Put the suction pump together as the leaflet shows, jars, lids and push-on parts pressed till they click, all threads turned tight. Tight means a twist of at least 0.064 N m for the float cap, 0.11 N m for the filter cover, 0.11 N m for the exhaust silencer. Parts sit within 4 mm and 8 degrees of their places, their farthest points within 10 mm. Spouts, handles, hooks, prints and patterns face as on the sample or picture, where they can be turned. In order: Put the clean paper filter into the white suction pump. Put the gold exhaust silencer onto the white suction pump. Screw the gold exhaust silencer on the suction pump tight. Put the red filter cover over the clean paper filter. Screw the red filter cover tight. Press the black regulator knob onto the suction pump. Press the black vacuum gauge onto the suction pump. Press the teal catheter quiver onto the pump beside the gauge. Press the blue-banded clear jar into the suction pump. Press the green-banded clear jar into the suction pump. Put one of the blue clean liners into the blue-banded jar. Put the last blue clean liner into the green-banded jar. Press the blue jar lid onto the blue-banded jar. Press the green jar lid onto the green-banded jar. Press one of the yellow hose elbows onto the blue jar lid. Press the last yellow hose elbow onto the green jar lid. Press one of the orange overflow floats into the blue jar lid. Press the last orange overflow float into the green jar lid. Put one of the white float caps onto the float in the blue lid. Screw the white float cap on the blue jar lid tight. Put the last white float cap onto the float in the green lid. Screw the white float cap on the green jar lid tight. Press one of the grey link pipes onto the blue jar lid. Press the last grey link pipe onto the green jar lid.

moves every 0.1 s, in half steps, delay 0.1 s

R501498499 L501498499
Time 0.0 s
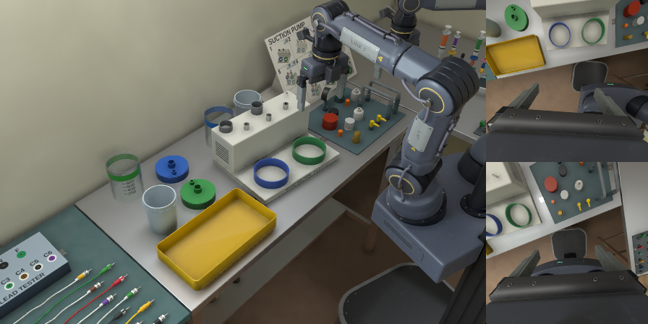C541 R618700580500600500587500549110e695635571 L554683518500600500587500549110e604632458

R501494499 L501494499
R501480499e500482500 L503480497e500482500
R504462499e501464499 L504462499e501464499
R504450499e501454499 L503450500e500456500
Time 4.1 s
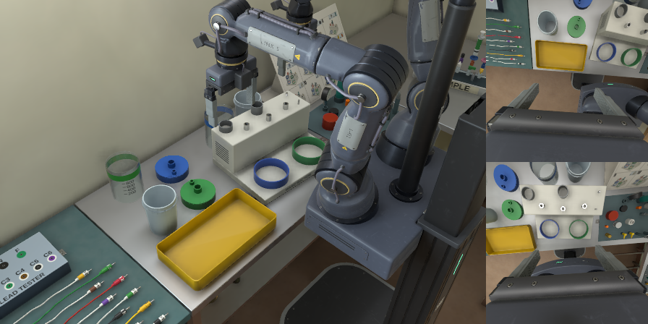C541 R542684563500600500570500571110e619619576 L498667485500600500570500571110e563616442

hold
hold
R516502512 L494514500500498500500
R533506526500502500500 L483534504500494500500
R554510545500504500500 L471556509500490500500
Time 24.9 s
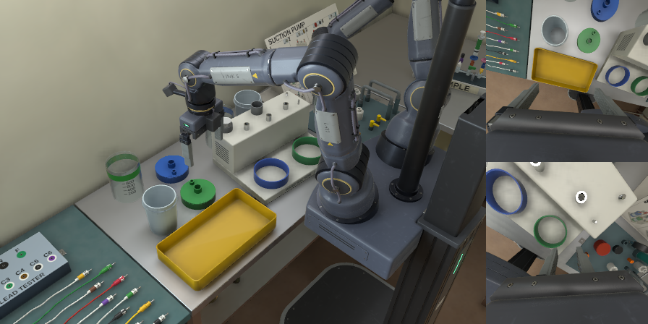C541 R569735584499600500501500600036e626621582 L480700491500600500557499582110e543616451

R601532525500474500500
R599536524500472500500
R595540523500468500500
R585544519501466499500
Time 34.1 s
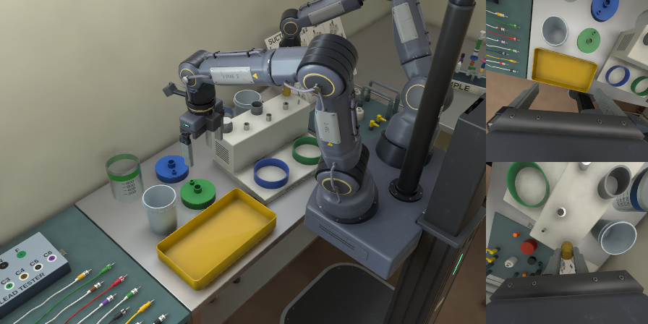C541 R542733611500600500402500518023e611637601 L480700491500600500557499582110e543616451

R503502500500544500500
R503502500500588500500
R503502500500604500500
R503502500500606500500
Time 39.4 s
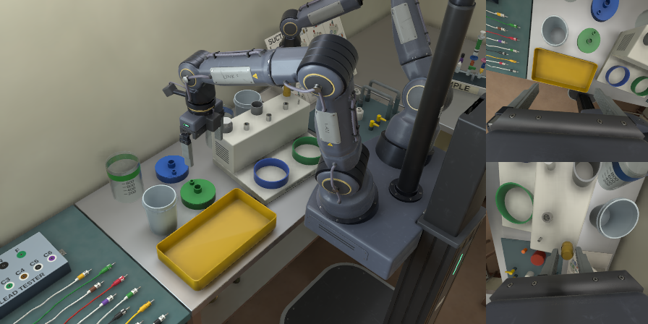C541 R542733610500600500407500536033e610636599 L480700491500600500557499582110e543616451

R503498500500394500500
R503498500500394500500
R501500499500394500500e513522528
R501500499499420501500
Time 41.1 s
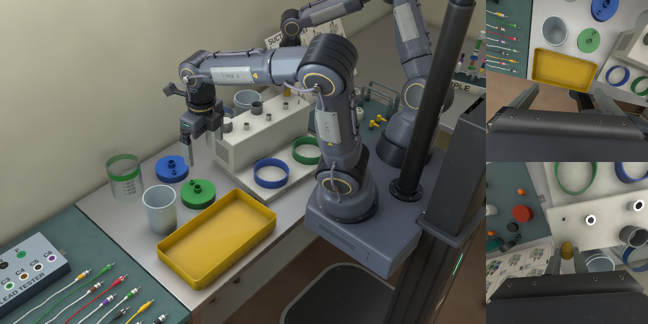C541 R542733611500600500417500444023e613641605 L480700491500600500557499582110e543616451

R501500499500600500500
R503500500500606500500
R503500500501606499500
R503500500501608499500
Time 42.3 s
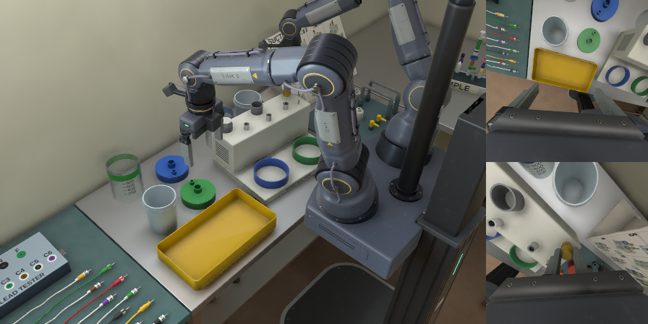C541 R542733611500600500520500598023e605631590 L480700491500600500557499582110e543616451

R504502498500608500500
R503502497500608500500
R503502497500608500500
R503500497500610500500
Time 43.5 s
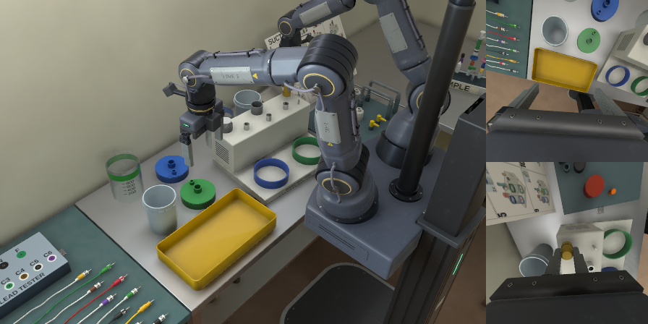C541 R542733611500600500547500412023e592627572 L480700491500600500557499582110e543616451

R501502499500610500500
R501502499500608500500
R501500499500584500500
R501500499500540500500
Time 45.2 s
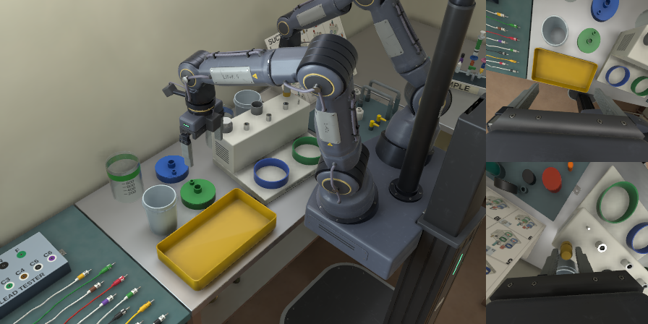C541 R542733610501600500513500401033e590628569 L480700491500600500557499582110e543616451

R503498500499394501500
R503498500500392500500
R503498500500394500500
R503498500500396500500
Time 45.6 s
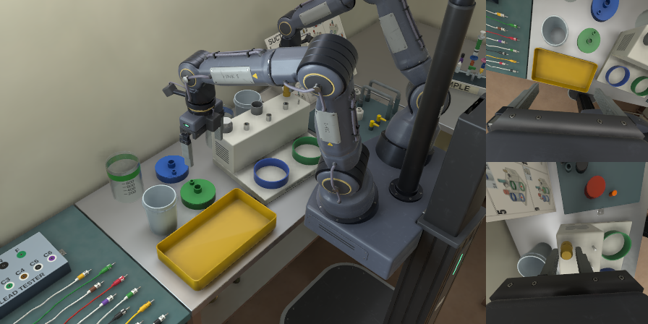C541 R542733610500600500581500441033e595628576 L480700491500600500557499582110e543616451

R503500500500396500500
R501500499500394500500
R501498499500394500500
R503498500500394500500
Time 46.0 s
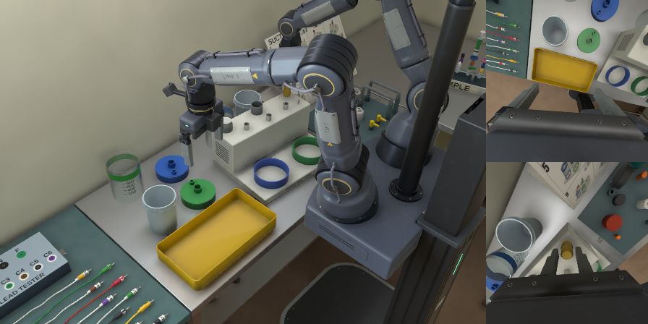C541 R542733610500600500599500517033e599629582 L480700491500600500557499582110e543616451

R503500500500396500500
R503500500499394501500
R501498499500394500500
R501498499500392500500
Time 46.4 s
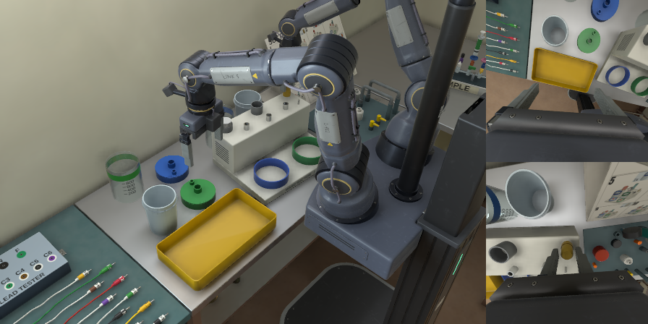C541 R542733611500600500558500582033e603630588 L480700491500600500557499582110e543616451

R501498499500392500500
R503500500500394500500
R503500500500394500500
R503500500500394500500
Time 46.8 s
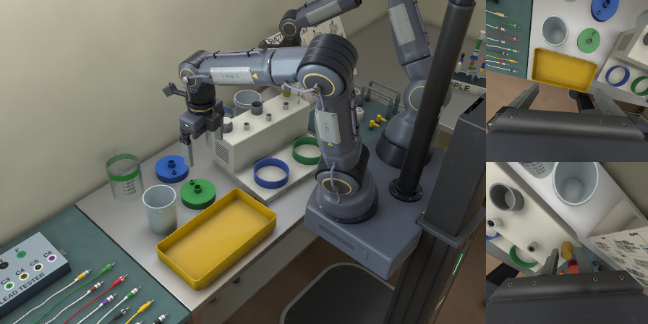C541 R542733611500600500481500598033e607633593 L480700491500600500557499582110e543616451

R501498499500394500500
R501498499500392500500
R501498499500392500500
R503500500500396500500
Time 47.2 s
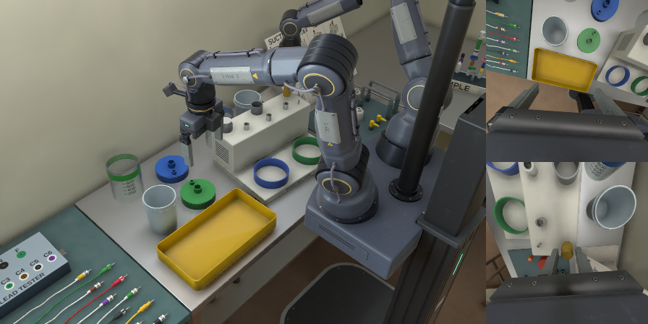C541 R542733611500600500416500554033e609636598 L480700491500600500557499582110e543616451

R503500500500394500500e514522526
R503498500500392500500
R501498499500392500500
R501498499500400500500
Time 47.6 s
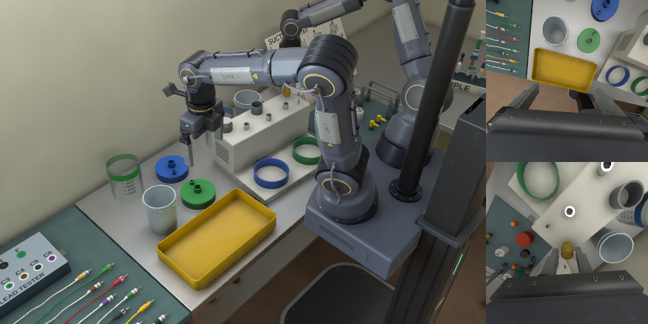C541 R542733611500600500403500476033e612640603 L480700491500600500557499582110e543616451

R503500500500440500500
R503500500500476500500
hold
R501498499499500501495
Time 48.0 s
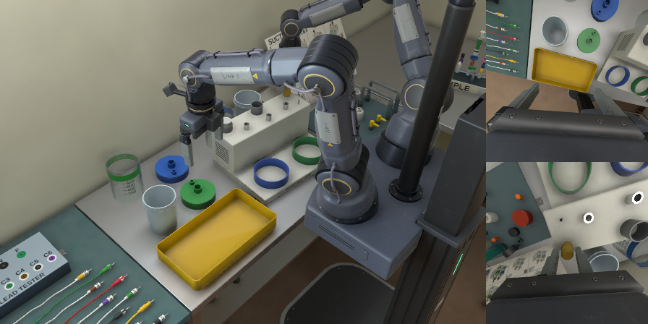C541 R542733611501600500413501451033e613641604 L480700491500600500557499582110e543616451

hold
hold
hold
hold
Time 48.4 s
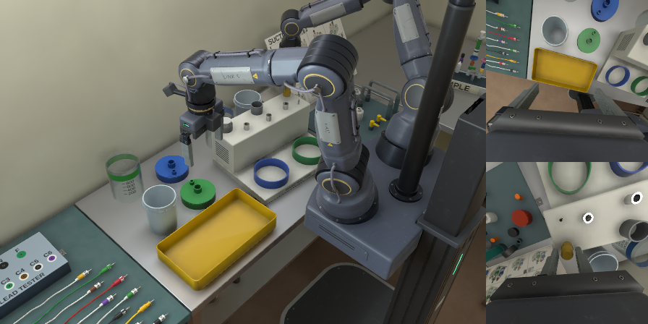C541 R542733611500600499413500451028e613641605 L480700491500600500557499582110e543616451

R501498499500500500495
hold
R503498500501500501495
hold
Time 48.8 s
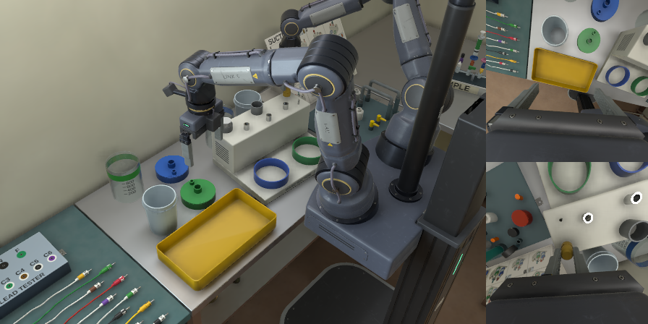C541 R542733611500600500413500451023e613641604 L480700491500600500557499582110e543616451

hold
R503500500500508500500
R501500499500546500500
R501500499500586500500
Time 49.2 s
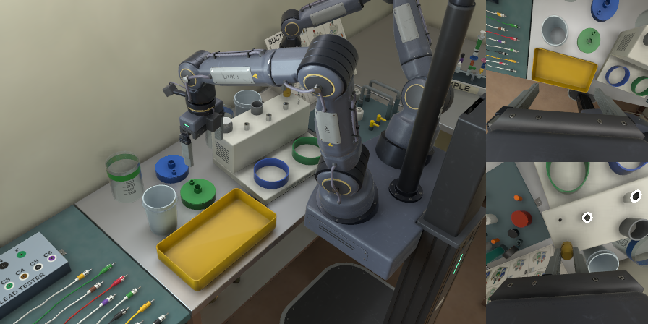C541 R542733611500600500407500464023e613640604 L480700491500600500557499582110e543616451

R503500500500604500500
R503500500500608500500
R503500500500608500500
R503500500500610500500
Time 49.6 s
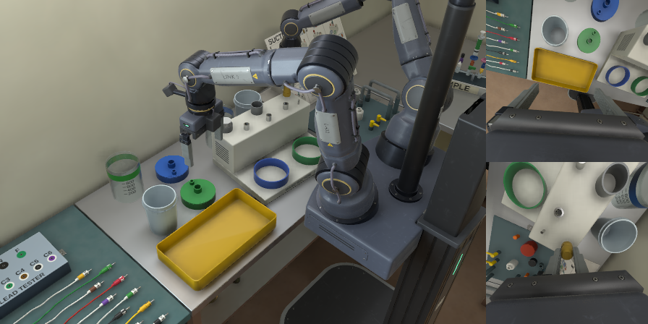C541 R542733611500600500409500542023e610636599 L480700491500600500557499582110e543616451

R503500500500608500500
R503500500500610500500
R504500498499608499500
R504500498499608499500
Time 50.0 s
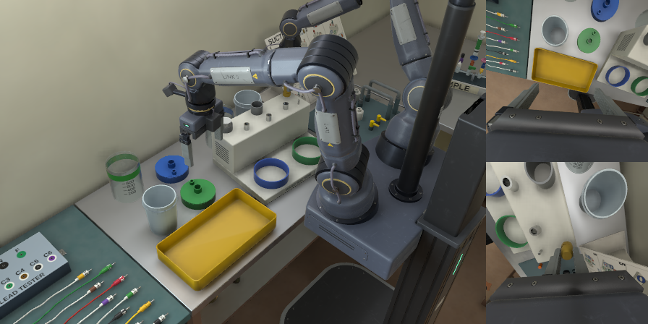C541 R542733611500600500469500595023e607633594 L480700491500600500557499582110e543616451

R504500498500606500500 L503498500
R504500498500610500500
R504500498499610499500
R504500498499610499500e483494483
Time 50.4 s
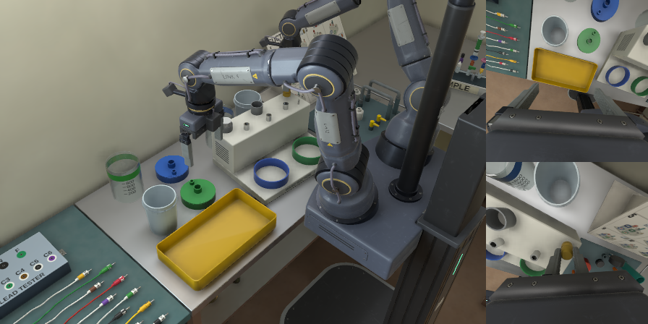C541 R542733611500600500549500587023e604631588 L480700491500600500557499582110e543616451

R503500497500606500500
R503500497500610500500
R503500497500608500500
R503500497500610500500
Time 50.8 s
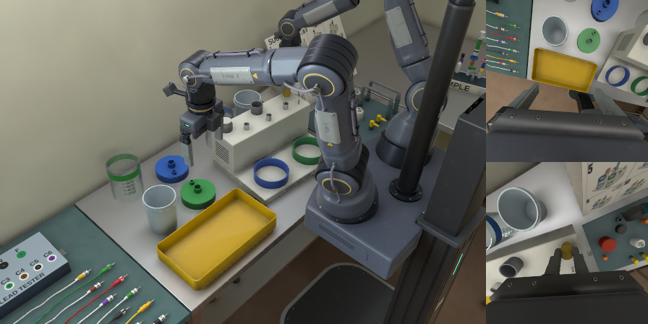C541 R542733611500600500597500526023e600629583 L480700491500600500557500582110e543616451

R503500497500610500500
R503500497500606500500
R503500497500610500500
R503500497500610500500
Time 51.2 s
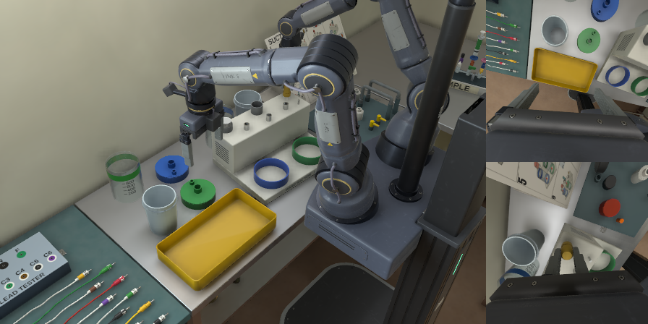C541 R542733611500600500585500447023e596628577 L480700491500600500557499582110e543616451

R503500497500610500500
R503500497500606500500
R503500497500606500500
R501500499500606500500
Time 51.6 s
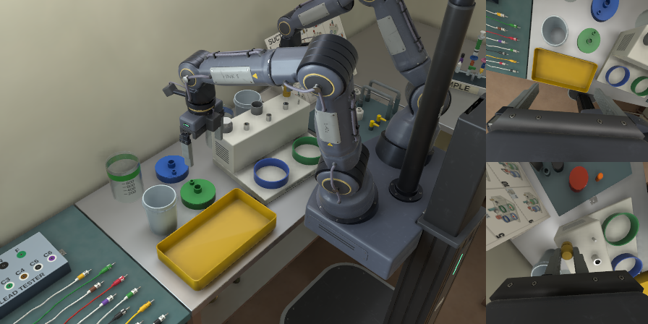C541 R542733611500600500518500402023e591628570 L480700491500600500557499582110e543616451

R501500499500608500500
R501500499500600500500
R501500499500564500500
hold
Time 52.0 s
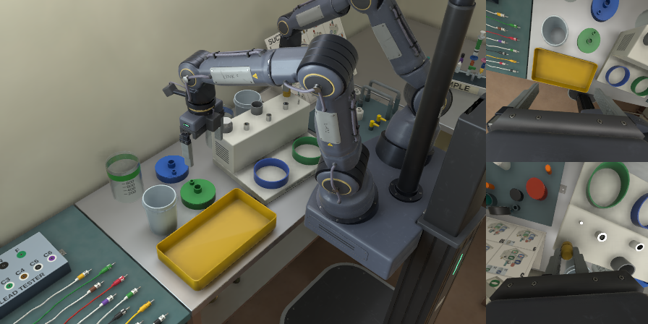C541 R542733611500600500453500412023e586629564 L480700491500600500557499582110e543616451

hold
hold
R501500499500500500510
hold
hold
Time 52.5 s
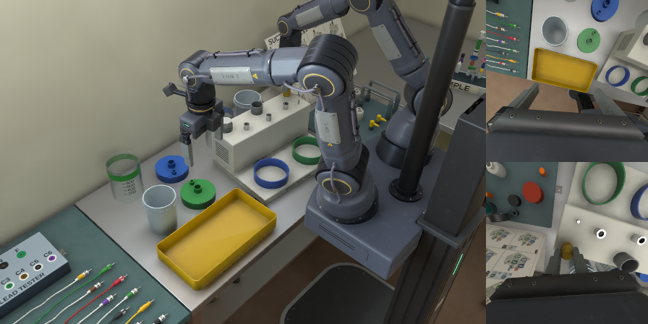C541 R542733611500600500452500413024e585629564 L480700491500600500557499582110e543616451

hold
hold
hold
R503498500500476500500
R503498500500432500500
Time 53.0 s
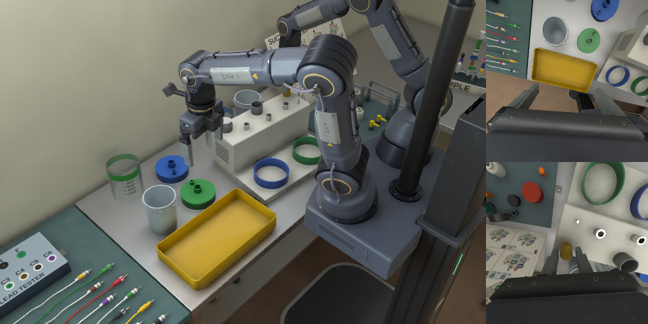C541 R542734610501600500454500411033e586629564 L480700491500600500557499582110e543616451

R503498500501402501500
R504498501499392501500e531494541
R503498500500390500500
R503498500500392500500
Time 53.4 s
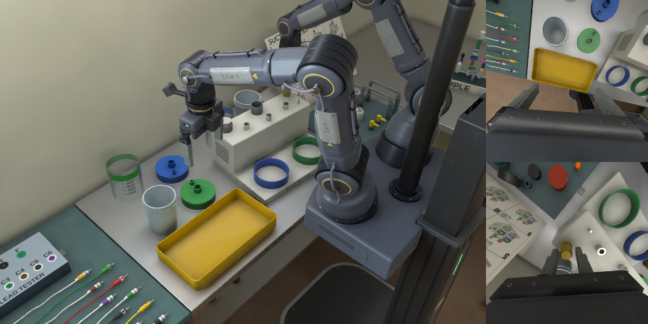C541 R542733611500600500524500403033e592628572 L480700491500600500557499582110e543616451

R503500500500394500500
R503500500500394500500
R503498500500394500500
R503498500500392500500
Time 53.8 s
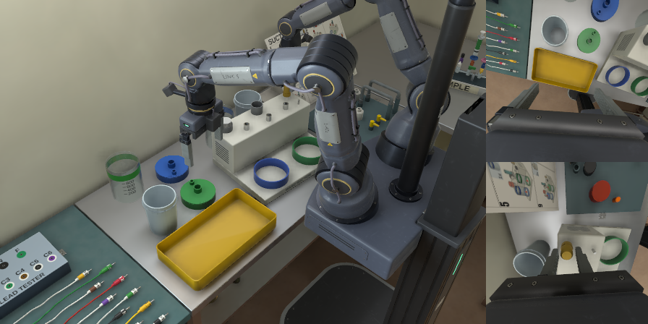C541 R542733611500600500587500450033e596628578 L480700491500600500557499582110e543616451

R503498500500392500500
R501500499500392500500
R501500499499392499500
R503500500499394499500
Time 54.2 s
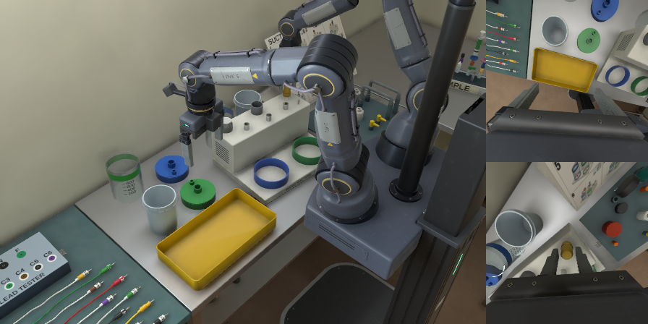C541 R542733611500600501596500529033e601629584 L480700491500600500557499582110e543616451

R503498500500392500500
R503498500500394500500
R503498500500392500500
R503500500500390500500
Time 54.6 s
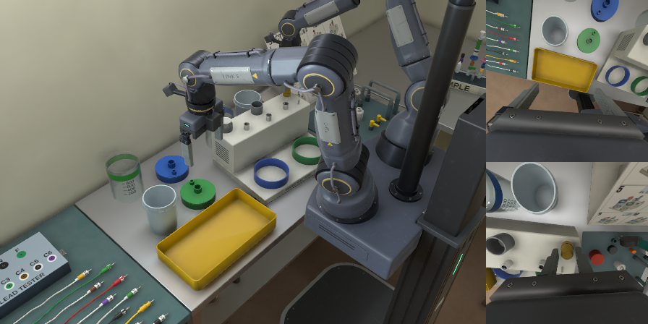C541 R542733611500600500545500589033e604631590 L480700491500600500557499582110e543616451

R501500499500392500500
R501500499500392500500
R503498500500392500500
R503498500500392500500
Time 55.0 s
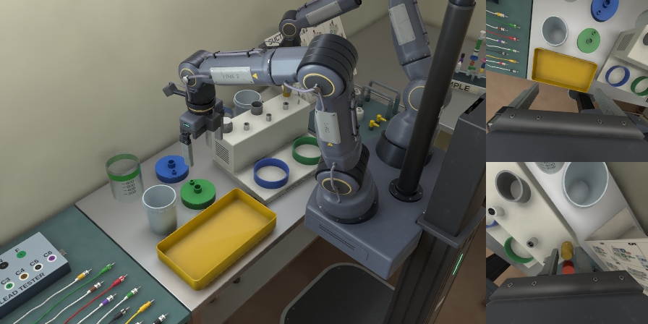C541 R542733611500600500466500594033e608634595 L480700491500600500557499582110e543616451

R501500499500392500500
R501500499500394500500
R503498500500392500500
R503498500500392500500e516522527
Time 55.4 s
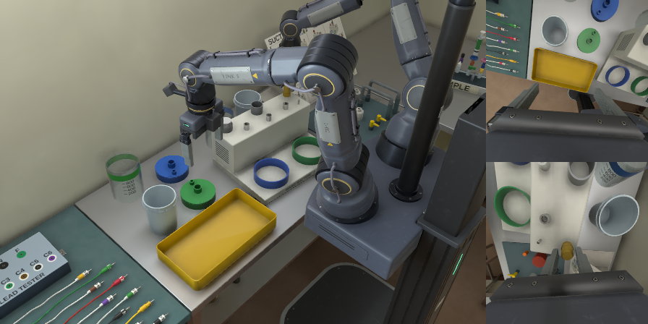C541 R542733611500600500408500540033e610637600 L480700491500600500557499582110e543616451

R501498499500392500500
R501500499500392500500
R501500499500416500500
R503498500500460500500
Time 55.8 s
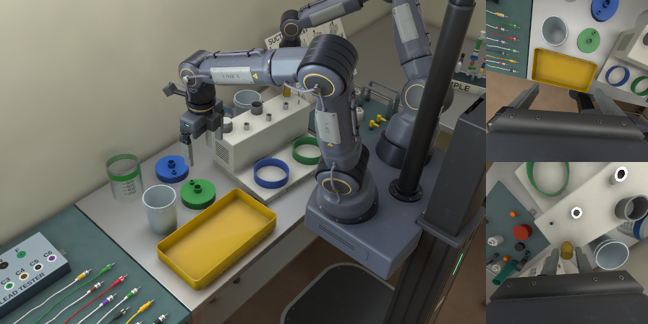C541 R542733611500600500407500463033e613641604 L480700491500600500557499582110e543616451

R503498500
hold
R501500499500500500495
R501498499
hold
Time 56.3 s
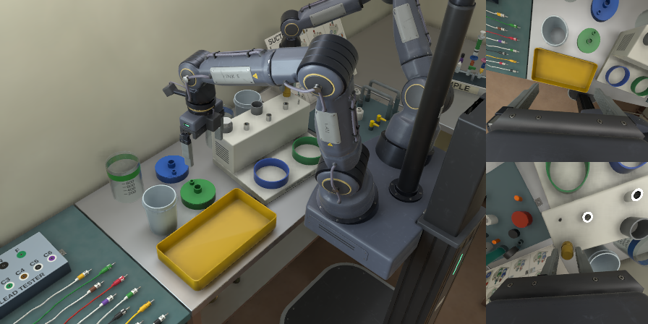C541 R542733611500600500412500453033e613641605 L480700491500600500557499582110e543616451

hold
R501500499499500501495
hold
R503500500500500500495
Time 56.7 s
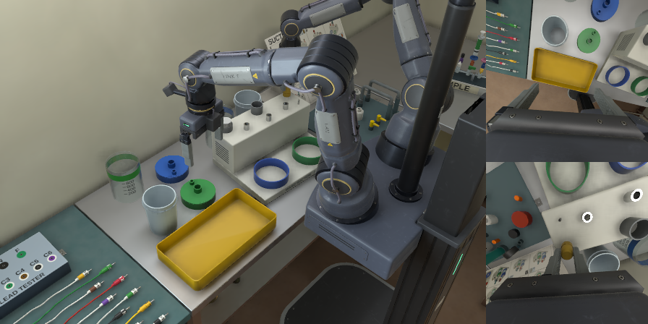C541 R542733611500600500411500453024e613641605 L480700491500600500557499582110e543616451

hold
R503500500500500500495
hold
R503500500500524500500
R503500500500568500500
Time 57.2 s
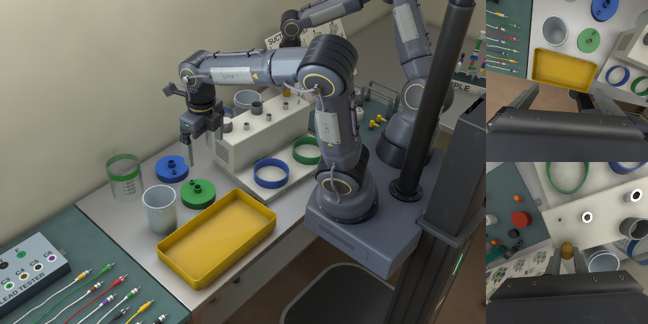C541 R542733611500600500411500455023e613641604 L480700491500600500557499582110e543616451

R503500500500600500500
R503500500500608500500
R503500500500610500500
R503500500500608500500
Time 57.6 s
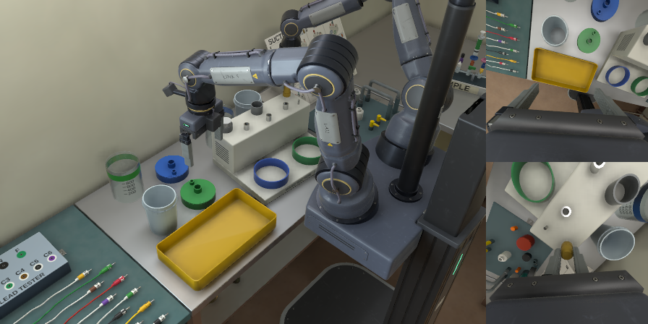C541 R542733611500600500403500525023e611637600 L480700491500600500557499582110e543616451

R503500500500610500500
R504500498500608500500
R504500498500608500500
R504500498499608499500
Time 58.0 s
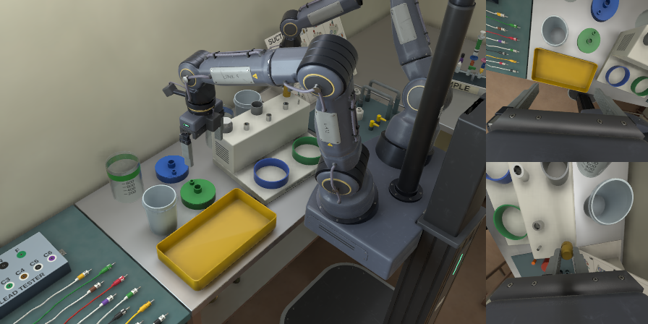C541 R542733611499600500452500588023e608634595 L480700491500600500557499582110e543616451

R504500498499610499500
R504500498500608500500
R504500498499610499500
R504500498499608499500
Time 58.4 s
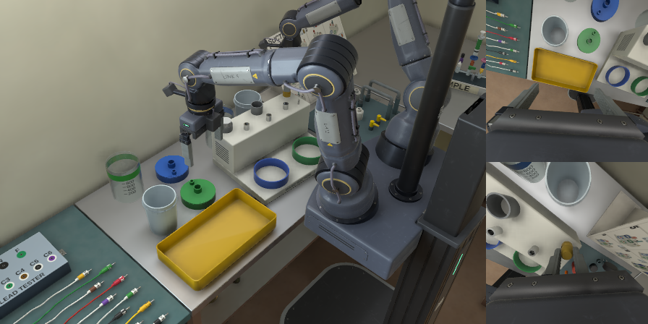C541 R542733611499600500531500595023e604631589 L480700491500600500557499582110e543616451

R504500498500610500500
R504500498500608500500
R503500497499610499500
R503500497499608499500e482496481
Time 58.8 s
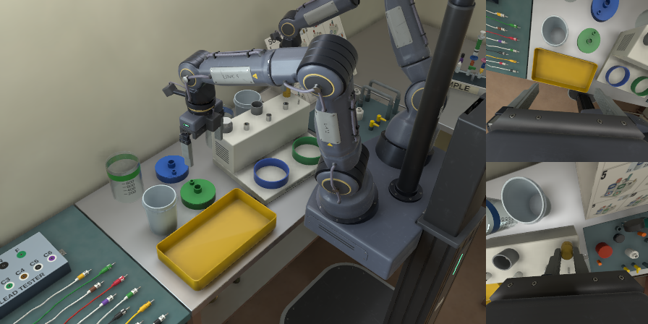C541 R542733611500600500591500541023e600629583 L480700491500600500557499582110e543616451

R503500497500606500500
R503500497500608500500
R503500497500610500500
R503500497500610500500
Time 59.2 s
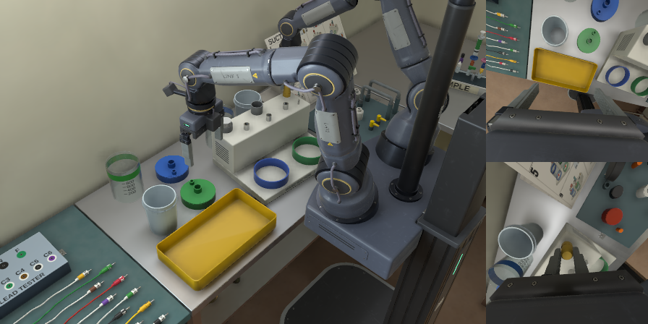C541 R542734611500600500593500462023e596628578 L480700491500600500557500582110e543616451

R503500497500608500500
R503500497500608500500
R503500497500608500500
R503500497500608500500
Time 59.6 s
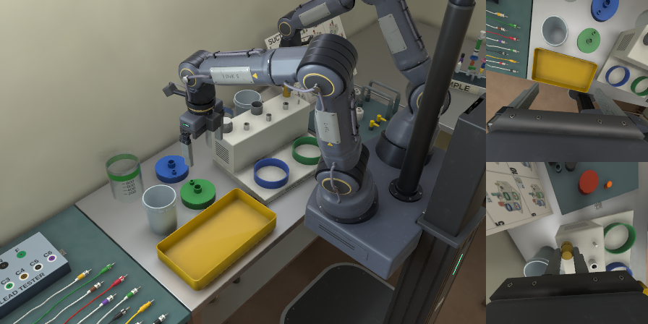C541 R542734611500600500536500407023e591628571 L480700491500600500557499582110e543616451

R503500497500608500500
R503502497500610500500
R501500499500584500500
R501500499500538500500
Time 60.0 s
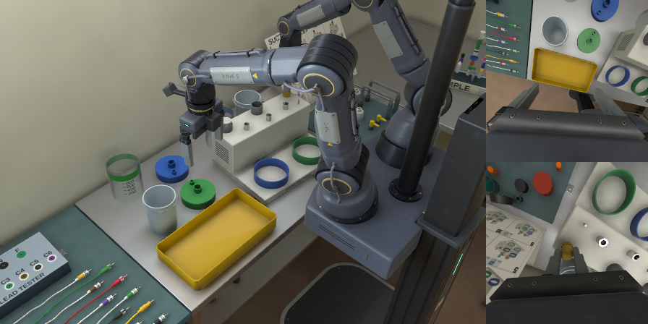C541 R542734611500600500458500409023e586629564 L480700491500600500557499582110e543616451

R501500499500510500500
hold
hold
R501500499500500500510
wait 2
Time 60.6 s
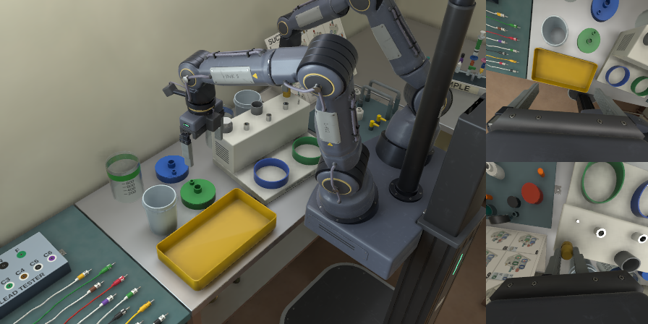C541 R542734611500600500449500414023e585629564 L480700491500600500557499582110e543616451

hold
hold
hold
R504498501500476500500
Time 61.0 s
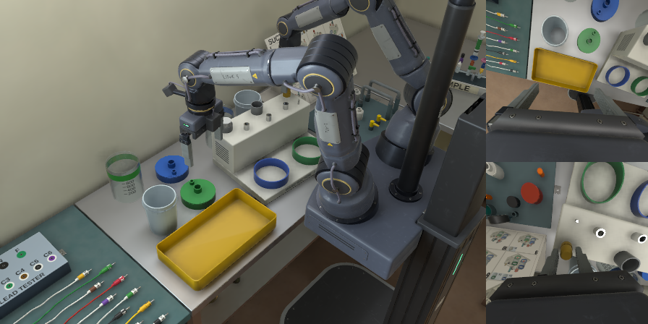C541 R542734610500600500449500414033e585629564 L480700491500600500557499582110e543616451

R504498501500434500500
R503498500499404501500
R503498500499394501500
R503498500500394500500
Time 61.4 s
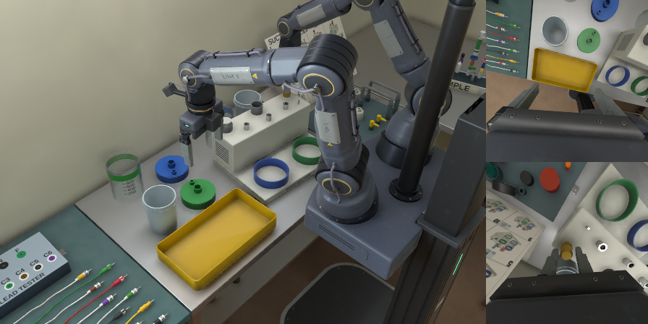C541 R542734611500600500509500400033e590628569 L480700491500600500557499582110e543616451

R503500500500394500500
R503498500500396500500
R503498500500394500500
R503498500500394500500
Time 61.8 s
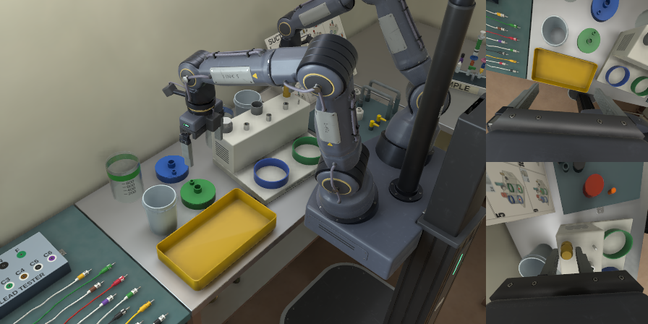C541 R542734611501600500578500437033e595628576 L480700491500600500557499582110e543616451

R503500500499394501500
R501500499499392501500
R501498499500394500500
R503498500500396500500
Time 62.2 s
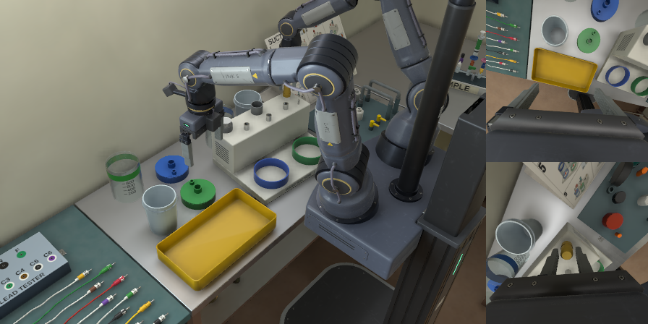C541 R542734611500600500599500513033e599629582 L480700491500600500557499582110e543616451

R503498500500396500500
R503500500500394500500
R501500499500394500500
R501498499500394500500
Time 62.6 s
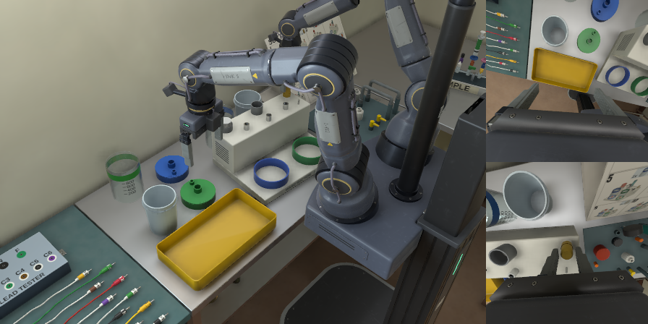C541 R542734611500600500560500580033e603630588 L480700491500600500557499582110e543616451

R503498500500394500500
R503500500500392500500
R501500499500392500500
R501498499500396500500
